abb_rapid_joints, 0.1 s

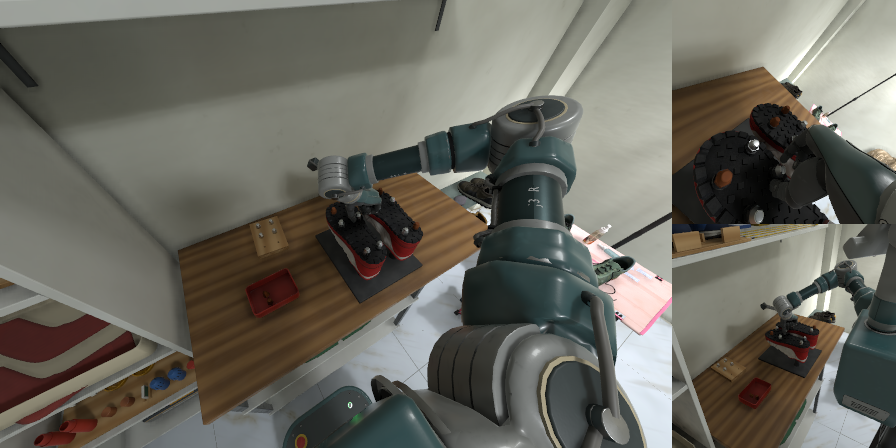R joints 108 59 -125 113 -116 95 -44, 480 -330 194, 0 -1 -100, 17 -98 1, 15, tips 15 26 125, 15 68 125, 6 44 74, -10 40 66, -21 39 60. Torso joints 720. Base. Head -30 49. Camera 121 -43 678, 57 -33 -76, -50 -87 0
MoveAbsJ [107.5,58.6,-124.8,113.3,-116.3,95.0,-44.1], vmax, fine, tool0;
g_MoveTo 14.6;
Set_thumb [15.1,26.1,124.8];
Set_index [15.2,67.7,125.3];
Set_middle [6.5,43.7,74.3];
Set_ring [-10.1,40.1,65.8];
Set_little [-21.5,38.7,59.9];
Set_torso [720.0];
Set_base [0.0,0.0,0.0];
Set_head [-30.1,49.0];

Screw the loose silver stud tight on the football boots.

MoveAbsJ [108.7,62.3,-126.0,117.3,-122.7,90.0,-53.8], vmax, fine, tool0;
g_MoveTo 14.5;
Set_thumb [15.3,25.4,124.3];
Set_index [15.1,67.6,125.2];
Set_middle [6.4,43.9,74.4];
Set_ring [-10.2,40.2,65.5];
Set_little [-21.1,39.2,59.5];
Set_base [0.0,-0.1,0.0];
